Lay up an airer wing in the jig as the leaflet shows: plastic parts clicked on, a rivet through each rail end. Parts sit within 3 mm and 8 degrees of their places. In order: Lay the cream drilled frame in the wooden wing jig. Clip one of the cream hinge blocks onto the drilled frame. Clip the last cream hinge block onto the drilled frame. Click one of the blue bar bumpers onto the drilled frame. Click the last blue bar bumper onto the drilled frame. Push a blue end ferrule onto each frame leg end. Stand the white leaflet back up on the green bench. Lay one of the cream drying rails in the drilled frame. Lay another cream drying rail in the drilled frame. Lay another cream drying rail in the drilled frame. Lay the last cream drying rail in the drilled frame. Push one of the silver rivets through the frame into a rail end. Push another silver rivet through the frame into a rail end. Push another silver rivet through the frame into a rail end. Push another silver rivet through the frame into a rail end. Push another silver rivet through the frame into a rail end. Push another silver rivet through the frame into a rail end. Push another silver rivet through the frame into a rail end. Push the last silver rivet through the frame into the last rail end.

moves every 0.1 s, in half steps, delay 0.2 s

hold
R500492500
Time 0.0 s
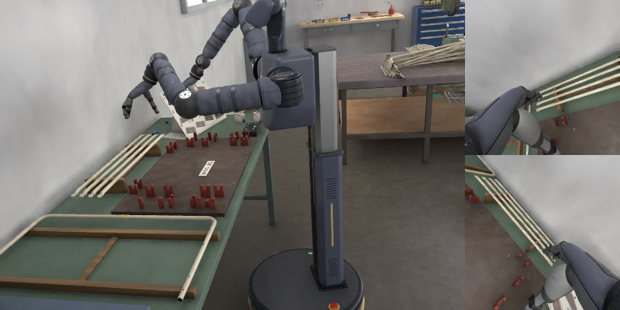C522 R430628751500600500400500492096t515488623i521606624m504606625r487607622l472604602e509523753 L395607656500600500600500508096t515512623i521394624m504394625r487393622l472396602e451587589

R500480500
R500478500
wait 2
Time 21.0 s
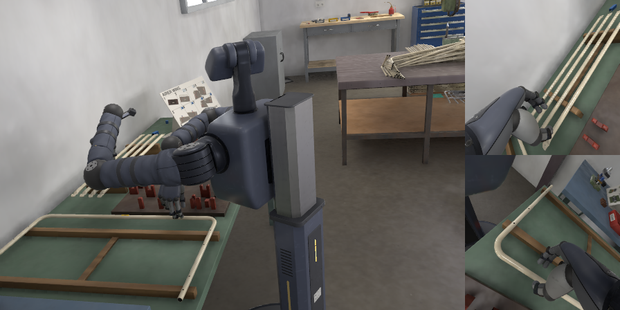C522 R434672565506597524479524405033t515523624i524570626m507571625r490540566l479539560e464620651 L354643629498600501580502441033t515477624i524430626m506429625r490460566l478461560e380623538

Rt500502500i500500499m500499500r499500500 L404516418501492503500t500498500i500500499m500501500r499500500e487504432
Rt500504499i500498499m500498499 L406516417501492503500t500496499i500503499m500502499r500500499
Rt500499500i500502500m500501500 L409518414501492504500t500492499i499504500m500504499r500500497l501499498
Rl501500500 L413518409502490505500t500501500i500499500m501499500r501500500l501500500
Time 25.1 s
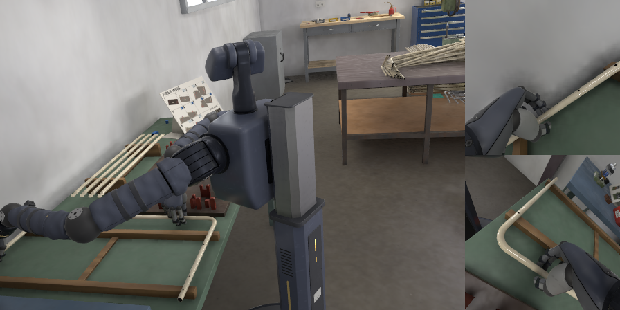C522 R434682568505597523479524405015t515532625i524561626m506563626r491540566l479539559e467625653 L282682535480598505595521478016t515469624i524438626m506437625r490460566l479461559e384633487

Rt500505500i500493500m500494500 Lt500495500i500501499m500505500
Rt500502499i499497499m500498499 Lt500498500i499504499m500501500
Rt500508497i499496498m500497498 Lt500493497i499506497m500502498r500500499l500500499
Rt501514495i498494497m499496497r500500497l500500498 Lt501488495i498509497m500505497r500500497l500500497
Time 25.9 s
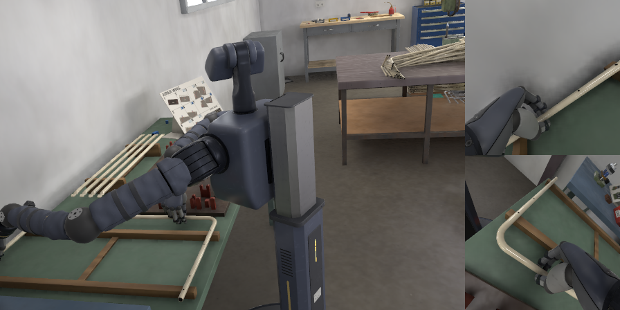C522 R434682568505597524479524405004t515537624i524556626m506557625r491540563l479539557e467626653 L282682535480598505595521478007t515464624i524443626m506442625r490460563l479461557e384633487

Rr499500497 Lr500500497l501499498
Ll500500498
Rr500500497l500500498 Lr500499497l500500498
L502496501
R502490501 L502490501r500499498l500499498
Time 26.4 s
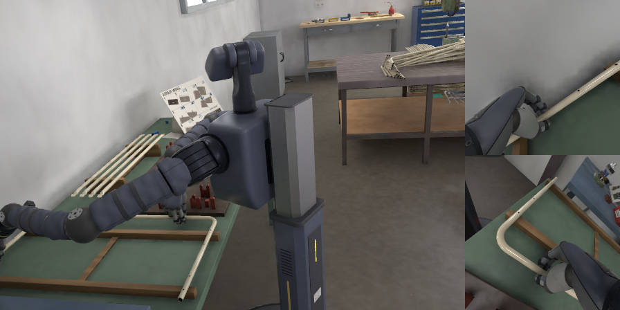C522 R434682568505597523479524405004t515537624i524556626m507556625r490540560l479540554e467626653 L282682535480598505595521478007t515464624i524443626m506442625r490460559l479460554e384633487

R503480499r500501498l500501499e497484501 L503480499
R510468497e497476503 L510468497
R518462496 L518460496r499499499l500499499
R523466495r499501499l500501499 L523464495
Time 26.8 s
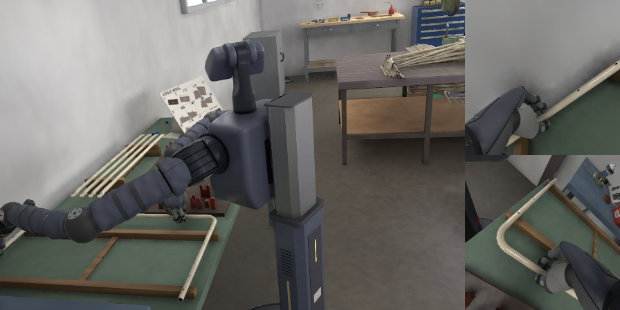C522 R434680568505597523478524405004t515537624i524556626m507556625r491541557l479540552e466623653 L282679535480598505595521478007t515464624i523443626m506442625r490459557l478459552e384632485

R523474495 L523474495
R516486497 L516488497
Rr500502499
hold
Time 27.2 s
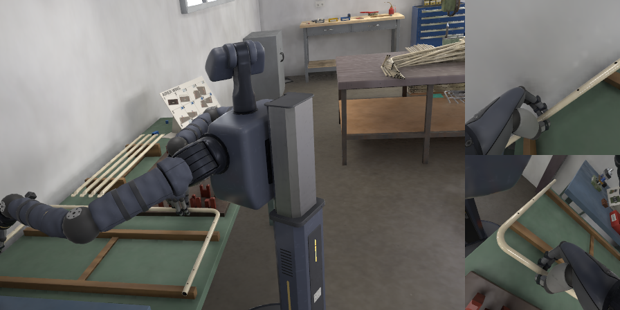C522 R439673567505597523478524405004t515537624i524556626m507556625r490542556l478541551e466620654 L287673534479598505595521478007t515464624i523443626m506442625r490458556l478458551e386630480

hold
hold
hold
L502496501
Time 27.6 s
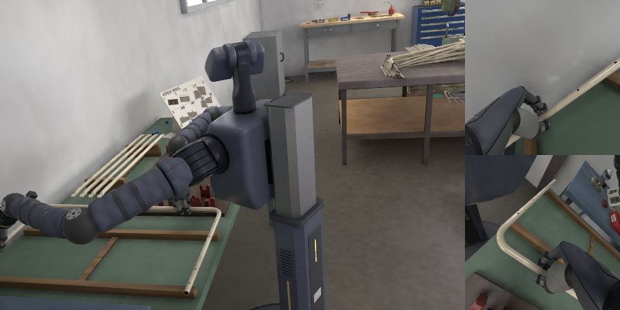C522 R439673567505597523478524405004t515537624i524556626m507556625r490543556l478542551e466620654 L287673534480598505595521478007t515464624i523443626m506442625r490458556l478458551e386630480

hold
hold
hold
R500496500 L502494501e501492498
R500488500e500486500 L502486501e499482497
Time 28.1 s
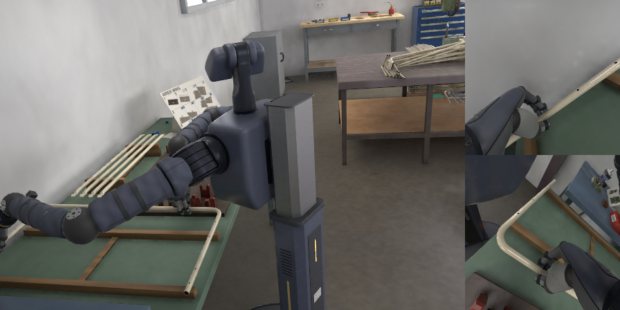C522 R439673567505597524479524405004t515537624i524556626m507556625r490543556l478542551e466620654 L287673534480598505595521478007t515464624i523443626m506442625r490458556l478458551e386630480

R500476500e500476500 L502476501e501474498
R500464500e500466500 L502466501e500466500
R501454498e500458500 L502454501e500460500
R502448501e500454500 L502448501e500456500
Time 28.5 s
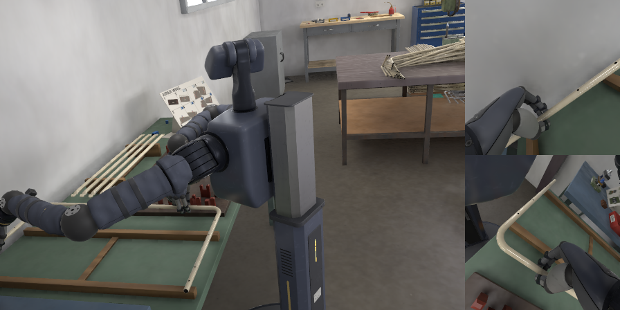C522 R439671567505597524479524405004t515537624i524556626m507556625r490543556l478542551e466617654 L287670534480598505595521479007t515464624i523443626m506442625r490458556l478458551e386627480

R502448501e500452500 L502450501e501454498
R500454500e500456500 L502454501e501456498
R500458500e498458499 L500456500e500460500
R500460500e500462500 L500460500e500462500
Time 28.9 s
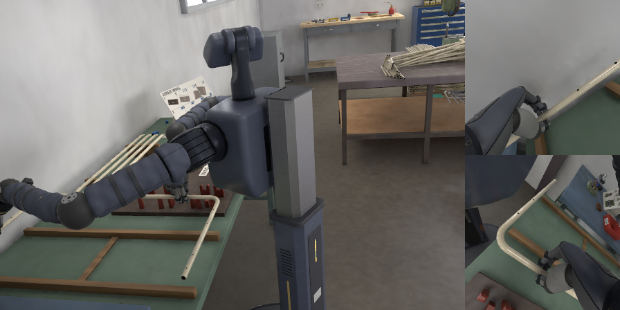C522 R439661567505597523479524405004t515537624i524556626m507556625r490543556l478542551e466608654 L287660534480598505595521478007t515464624i523443626m506442625r490458556l478458551e386617480

R500462500e500462500 L502462501e500464500
R500464500e500464500 L502462501e503462499
R500460500e500460500 L502458501e500460500
R500460500e500460500 L502460501e500460500
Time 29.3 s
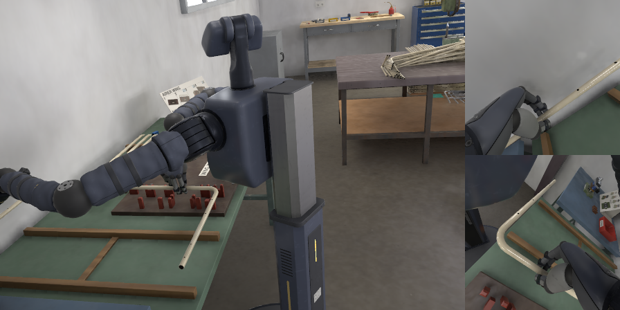C522 R439652567505597523479524405004t515537624i524556626m507556625r490543556l478542551e466599654 L287652534480598505595521478007t515464624i523443626m506442625r490458556l478458551e386609480

R500458500e500460500 L502458501e500460500
R500458500e500460500 L502458501e500460500
R500460500e500460500 L502458501e500460500
R502460501e500458500 L502458501e500460500
